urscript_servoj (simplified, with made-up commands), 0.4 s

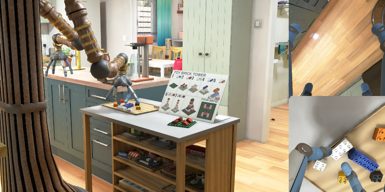R joints 50 19 -87 98 19 -99 33, 537 -71 62, 0 0 -100, 99 13 0, 37, tips 0 -28 179, 146 0 158, 0 28 179, -146 0 158. L joints -3 47 86 97 -48 -98 1, 454 675 187, 0 0 -100, 0 -100 0, 195, tips 0 110 179, 110 0 179, 0 -110 179, -110 0 179. Torso joints 567. Base. Camera -771 -1884 529, 62 76 -19, 77 -64 0
right: servoj([0.8682, 0.3368, -1.5211, 1.7114, 0.3383, -1.7205, 0.5739])
right: rq_move(207)
right: set_thumb([0.000, -0.028, 0.179])
right: set_index([0.146, 0.000, 0.158])
right: set_middle([0.000, 0.028, 0.179])
right: set_ring([-0.146, 0.000, 0.158])
left: servoj([-0.0607, 0.8288, 1.5044, 1.6950, -0.8342, -1.7044, 0.0137])
left: rq_move(0)
left: set_thumb([0.000, 0.110, 0.179])
left: set_index([0.110, 0.000, 0.179])
left: set_middle([0.000, -0.110, 0.179])
left: set_ring([-0.110, 0.000, 0.179])
set_torso([0.567])
set_base([0.000, 0.000, 0.0000])

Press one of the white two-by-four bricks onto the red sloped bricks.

right: servoj([0.8718, 0.3308, -1.5257, 1.6889, 0.3309, -1.6981, 0.5663])
right: set_index([0.145, 0.000, 0.158])
right: set_ring([-0.146, 0.000, 0.157])
